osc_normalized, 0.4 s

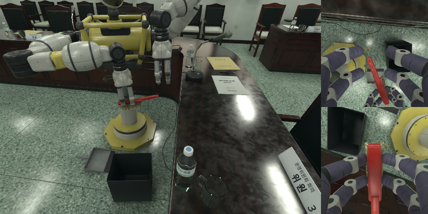R 466 62 729, -2 5 -100, -99 -17 1, 30, tips 29 -27 234, 29 28 233, -29 28 234, -29 -27 234. L 460 308 883, 1 7 -100, 98 -18 0, 50, tips 30 38 235, 29 -38 234, -29 -38 235, -29 38 235. Camera 1411 183 1359, -80 9 -59, 11 99 1

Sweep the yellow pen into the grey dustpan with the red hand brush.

[0.129, -0.125, -0.502, 0.003, -0.004, 0.456, 0.85, 0.000, 0.000, 0.000, 0.000, 0.000, 0.000, 0.000, 0.000, 0.000, 0.000, 0.000, 0.000, 0.000, 0.000, 0.000, 0.000, 0.000, 0.000, 0.50, 0.000, 0.000, 0.000, 0.000, 0.000, 0.000, 0.000, 0.000, 0.000, 0.000, 0.000, 0.000]
